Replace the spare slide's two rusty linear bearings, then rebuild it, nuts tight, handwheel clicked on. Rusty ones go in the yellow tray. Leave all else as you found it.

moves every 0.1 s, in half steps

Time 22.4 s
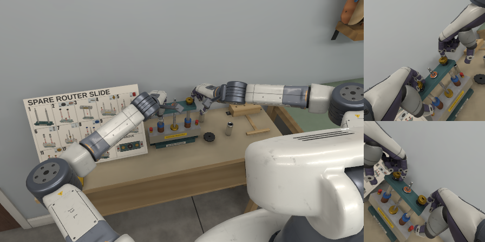C544 R520669451477595521446470579037t515509624i513580625m506543574r490540566l479539560e617610386 L486668440510595528490529405040t515491624i517415626m506456574r490460566l479461560e429635335

R458500478i499509500 L469500513i499496499
R469498463i501504500
R491496459i502498500
R514498464i503494501e522492493 Li500503500
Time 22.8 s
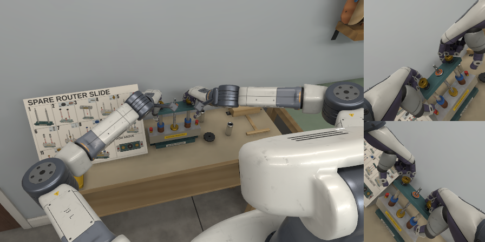C544 R514668445478595520446471579044t515509624i514592625m506543574r490540566l479539560e614610387 L482668441510595528491529405042t515491624i515411625m506456574r490460566l479461560e428634335

R533498479i502492501 Li500505500
R544498497i500491500
R542500519i498491500 Li500506501
R537502539i496492500 Li500507501
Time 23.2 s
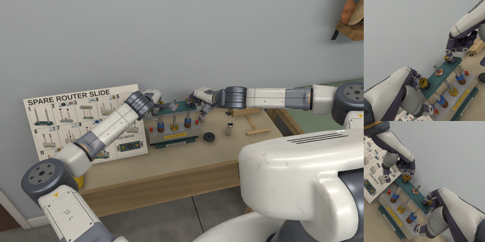C544 R518668442477595520444470577039t515509624i520582625m506543574r490540566l479539560e619609385 L482668440510595529491530405043t515491624i515411625m506456574r490460566l479461560e428634335

R521506549i494498500 Li500509501
R496510545i495507500 L504502504i501511500
R470508524i497511500 Li501511500
R459502503i498511500 Li501509500
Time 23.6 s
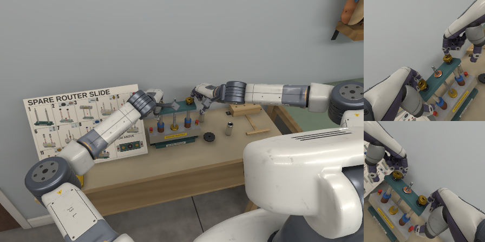C544 R519668451477595521446470579039t515509624i513583625m506543574r490540566l479539560e617609386 L483668442510595528490529405041t515491624i515415625m506456574r490460566l479461560e429634335

R467498492i500508500 Li501508500
Ri501502500
Ri502499500 Li501509500
Ri502497500
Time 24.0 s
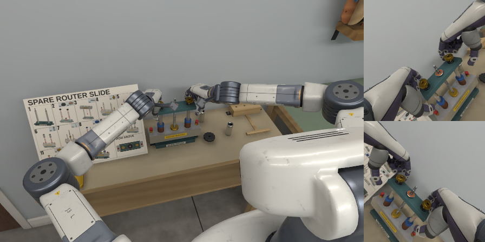C544 R516668450478595520446471579042t515509624i513589625m506543574r490540566l479539560e613609387 L482668441510595529491529405041t515491624i514414625m506456574r490460566l479461560e428634335

Ri502496500
Ri501495500
R500498494 L500498494
R494496483i501495501 L488498489i502510500
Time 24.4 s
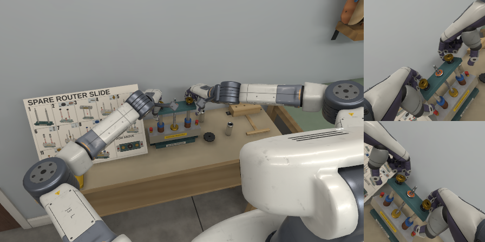C544 R516668450478595520446471579042t515509624i515588625m506543574r490540566l479539560e613609387 L482668441510595528491529405041t515491624i515415625m506456574r490460566l479461560e428634335

R489494471i501494501 L475498483
R497494462i501492501 L477498469
R515496462i500491500 L494496459500500500500
R534496480 L518498462
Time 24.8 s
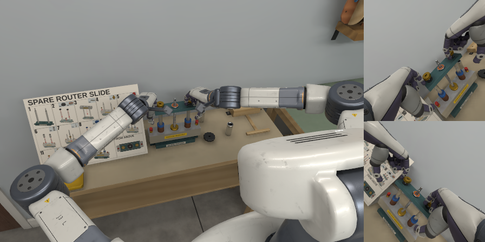C544 R516668442478595521446470579038t515509624i516581626m506543574r490540566l479539560e615609386 L478667435510595529491530405036t515491624i516424625m506456574r490460566l479461560e424634331

R543500501 L530500476i500498500
R535502521i499503500 L537502495i499493500
R521502533 L535502513i499492500
R499500537i499506500 L522502526
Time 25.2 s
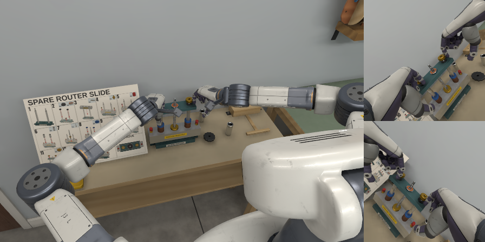C544 R523667447478595521446470579037t515509624i515580625m506543574r490540566l479539560e621609385 L486667434510595528491529405038t515491624i516421625m506456574r490460566l479461560e426635332

R482502532i499506500 L506500535i499493500
R467504519i500506500 L485500535e512490514
R459502503i501505500 L466500526i498494500e500488503
R462498506496498499500 L455500508
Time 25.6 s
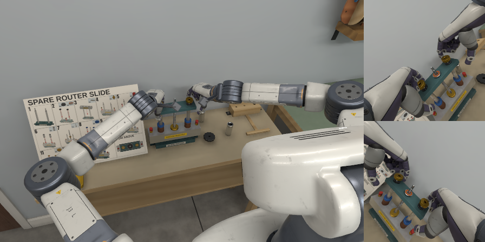C544 R517668451478595520446471579041t515509624i514588625m506543574r490540566l479539560e614609387 L483668441510595528491529405043t515491624i515410625m506456574r490460566l479461560e429634335

R472496515490500499500i501499500 L457500491i498502500
R485490522480502501500i500498500e462480503 L473498473i499505500
R494490516472502504500i500497500e470486503 L491500465i500505500
R498486514468502503500 L511500467i501504500
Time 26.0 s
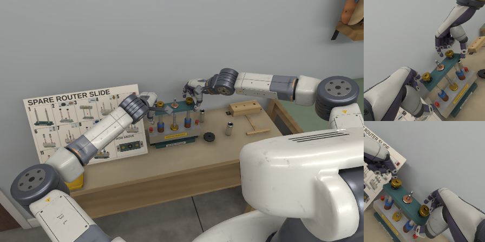C544 R513666454477597505447483583040t515509624i515585625m506543574r490540566l479539560e607606387 L478668435510595529491529405041t515491624i513414625m506456574r490460566l479461560e424634331

R498490511468500503500 L529500475i502503500
R495490509469500504500 L539500492i502502500
R499496507473500503500 L542500514
R500498506485500502500 L527500530i501497500
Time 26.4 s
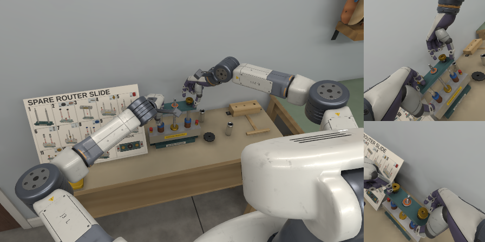C544 R513664454475596485447499585040t515509624i515585625m506543574r490540566l479539560e602611389 L486667434510595529491530405037t515491624i516422625m506456574r490460566l479461560e426635332

R500500503494500500500 L509502538i500493501
L485502535i500492501
L469500528i499493500
L473498530497498497500i498498500
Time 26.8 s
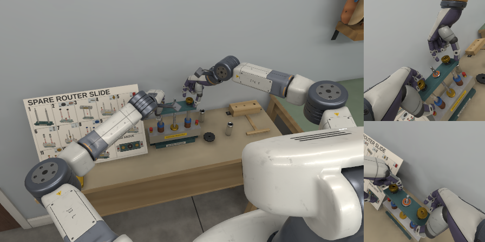C544 R513664455475595484447500585040t515509624i515585625m506543574r490540566l479539560e601611389 L485668440510595528490529405042t515491624i517411626m506456574r490460566l479461560e429634335

L486496533493498493500
L497492527484498488500i499503500
L499490518475498486500i500503500e524476524
L498488514472498483500e527474527
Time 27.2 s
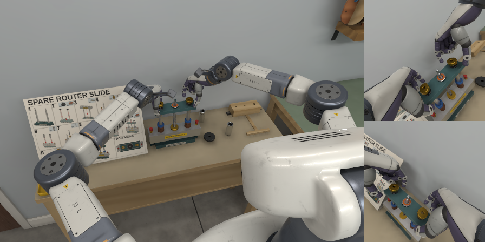C544 R513665455475596484447500585040t515509624i515585625m506543574r490540566l479539560e601611389 L483666445518597515494516402041t515491624i515415626m506456574r490460566l479461560e433632340

L496488513474498481500
L496490510475500483500
L498492509480500487500
L499494504488500492500
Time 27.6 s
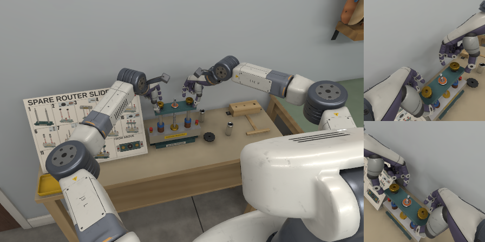C544 R513664455475596484447500585040t515509624i515585625m506543574r490540566l479539560e601611389 L483664447529596500495501400040t515491624i515415626m506456574r490460566l479461560e439629345

hold
R500500500 L500500500
hold
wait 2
R501500499
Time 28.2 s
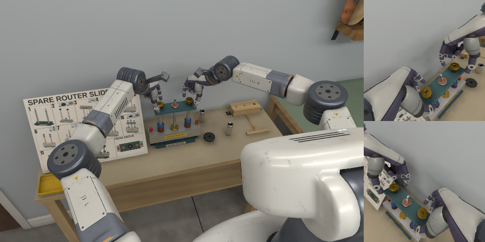C544 R513664455475596484447500585040t515509624i515585625m506543574r490540566l479539560e601611389 L483664447529596499495500400040t515491624i515415626m506456574r490460566l479461560e440629345

R500498497
hold
hold
hold
Rt500508500i500490500 Lt500491500i500508500
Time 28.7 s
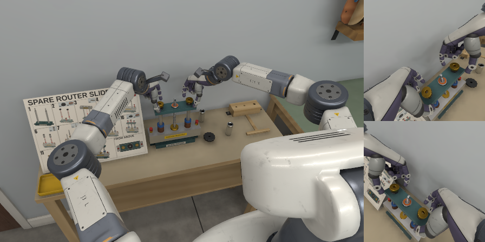C544 R513664454475596484447500585040t515509624i515585625m506543574r490540566l479539560e601611389 L483664447529596499495500400040t515491624i515415626m506456574r490460566l479461560e440629345

Rt500511500i500488500 Lt500489500i500510500
Rt500511500i500488500 Lt500489500i500510500
Rt500509500i500488500 Lt500491500i500513500
Rt500509500i500488500 Lt500491500i501514500
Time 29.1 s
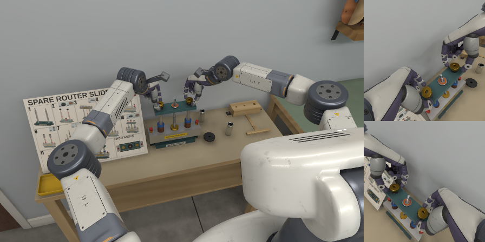C544 R513664454475596484447500585021t515521625i515571625m506543574r490540566l479539560e601611389 L483664447529596499495500400022t515479625i515427626m506456574r490460566l479461560e440629345

Rt500510500i500490500 Lt500491500i500510500
Rt500510500i500497500 Lt500493500i500505499
R501500499t501502499i501495498l500500499 Lt500495498i501508497m500500499r500500499l500500499
Rt501508497i502488496m500500498r500500498l500500498 Lt501489496i502515495m500500497r500500497l500500498
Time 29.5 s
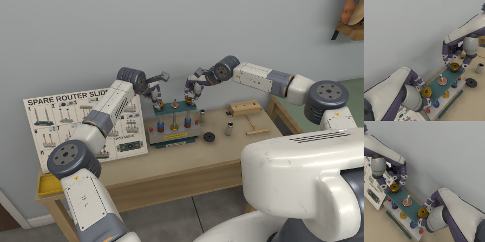C544 R513664454475596485447500585013t515527625i515566626m506543574r491540566l479539559e602611389 L483664447529596499495500400014t515474625i515435626m506456574r490460566l479461559e440629345

Rt502513495i503481493m500500497r500500497l501500497 Lt501484495i503520494l500500497
R500498500500498500500t501514495m500500497 L499498499500498500500i503518494m500500497r500500497
R500496497500494500500t501516495i503481494m500500497r500500497l501500497 L500496497500492500500t501482495i503518494m500500497r500500497l501499497
R500494497500490500500m500500497r500500497 L500494497500490500500m500500497r500500497
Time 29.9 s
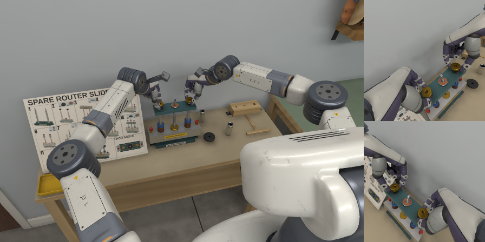C544 R513664454475596484445500583012t515527624i515564625m506544570r491540562l480539556e601611389 L483664447530596500499500400013t515474624i515437625m506456570r490460562l479460556e440628345

R501492499500490500500m500500497l500500497 L500492497500490500500m500500497r500500497l501499498
R501492499500494500500m500500497r499500497 L500492497m500500497r500499497l500500498
R500494497
R499494499t502516496m500500497r500501497l500501498 L499494499500498500500t502483495m500500497r500499497l500500498
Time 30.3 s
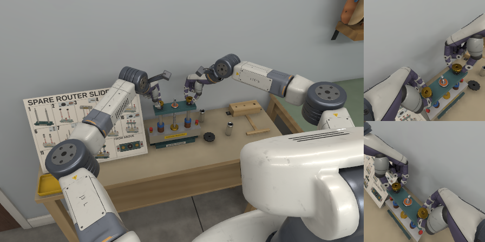C544 R513663454476596483442500581012t515527624i515564625m506544567r490540559l479539554e601612389 L483663447530596501502500400013t515474624i515437625m506456567r490459559l479460553e439628345

hold
Rm500500497r500501498 L501496499500500500500m500500497r500499498l500499498
hold
R501498499m500501498r499501499l500501499
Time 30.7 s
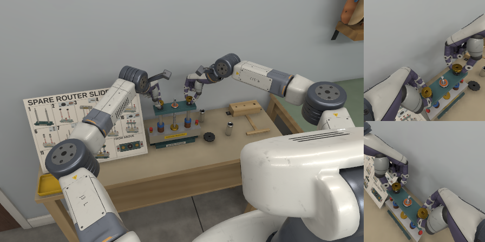C544 R513663455476596483442500581012t515527624i515564625m506544564r490541557l479540552e601612389 L483663447530596501503500400013t515474624i515437625m507456564r490458556l478459551e439627345

Lm500499499r499498499l500499499
hold
Rr500502499l500501499 L500498497
L501498496
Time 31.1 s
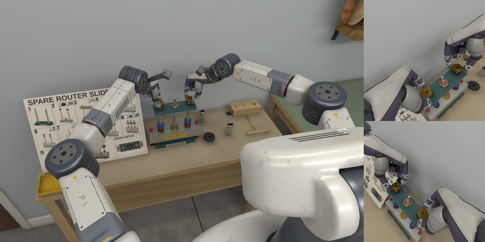C544 R513663455476596483442500581012t515527624i515564625m506545563r490542556l478541551e601612389 L483663447530596501503500400013t515474624i515437625m507455563r490457556l478458551e439627345

hold
hold
hold
R501488499 L501488499
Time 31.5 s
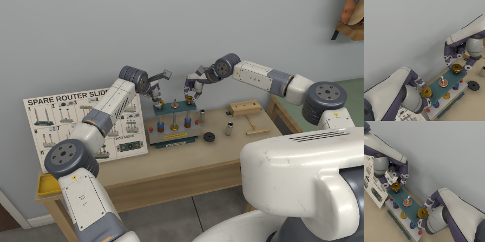C544 R513663455476596483442500581012t515527624i515564625m506545563r490543556l478542550e601612389 L483662446530596501503500400013t515474624i515437625m507455563r490457556l478458551e439627345

R501476496 L500476494
R512468484500506500500 L496468480500496500500
R528472469500514500500 L491472459500492500500
R548484447500524500500 L484486431500488500500
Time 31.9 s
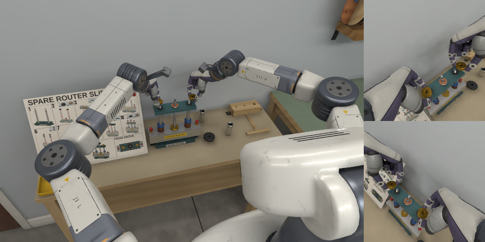C544 R517657450475596485447500585013t515526624i515564625m506545563r490543556l478542550e606607388 L482657441530596502506500400013t515474624i515437625m507455563r490457556l478458551e435625342

R560502431500530500500e586440470 L480502409500486500500e428498437
R563530428500528500500 L479530408500488500500e432506432
R555556439500522500500 L479556419499490499500
R543584461497514500500 L480586444
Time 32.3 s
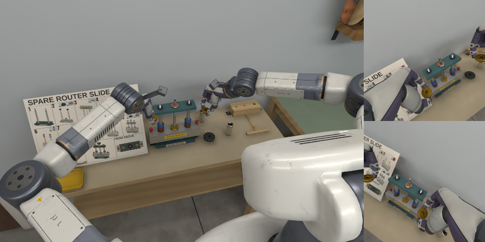C544 R529665437472596490464499593013t515526624i515563625m506545563r490543556l478542550e622599382 L478665423529596505515500401013t515474624i515437625m507455563r490457556l478458551e422627329

R532598480 L484600467499498499500
R525606488 L486606477
R523606486 L486604477
R522604485e506550505 L485602475e492538473
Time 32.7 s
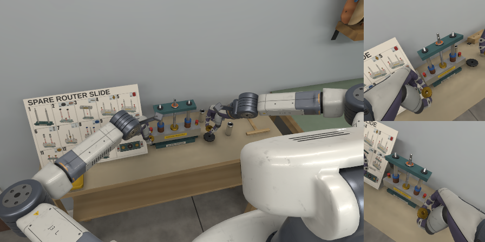C544 R534686434472595489465500594013t515526624i515563625m506545563r490543556l478542550e626608383 L475686418530595505515500401013t515474624i515437625m507455563r489457556l478458551e418637322

R523602486e504554504 L485602475e495536476
R525604488e506560503 L485604478e499540480
R524602489e507566501 L486604479e500542479
R517588491e500562500 L491588483
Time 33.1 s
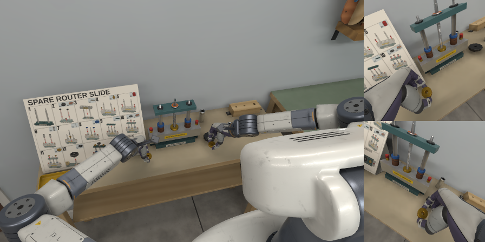C544 R538705432472595489465500594013t515526624i515563625m506545563r490543556l478542550e627620383 L472705414530595504515500401013t515474624i515437625m507455563r489457556l478458551e418645318

R510574492e499554499 L492574488
R503554497e496542499 L497554494
R501538499e496530499 L499538499
R500520500e493514502 L500520500
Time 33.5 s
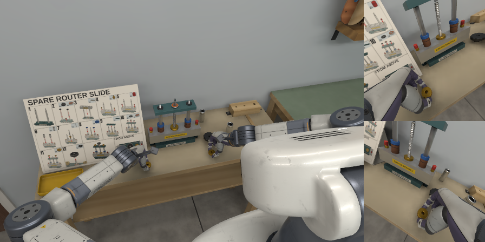C544 R539718431472595489465500594013t515526624i515563625m506545563r490543556l478542550e626629383 L471718412530595505515500401013t515474624i515437625m507455563r489457556l478458551e419650316

hold
hold
hold
R500506500500502500500t500509498i501491497 L501504501499498501500t501491498i502509497
Rt500501500i500500501 Lt500499500i500500501
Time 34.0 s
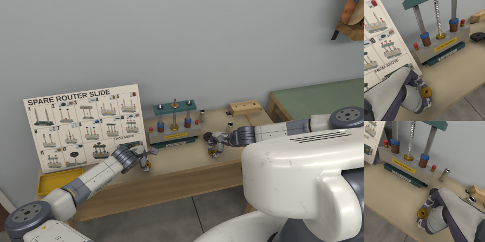C544 R539718431472595490465500594013t515526624i515564625m506545563r490543556l478542550e626629383 L471718412529595505516500401013t515474624i515437625m507455563r489457556l478458551e419651317

Rt500498500i500502500 L500502500500498500500t500502500i500498500
R501500499t500496500i500504500 L500498500t500504500i499496500
R501484499t500490500i500513500m500500502r500499502l500499501 L499482501t500510500i499487499m500500502r500501502l500501501
R499460501t500479500i500523499m500499507r500497503l500499503 L502458504499502499500t500521500i500476499m500502506r501504504l501502505
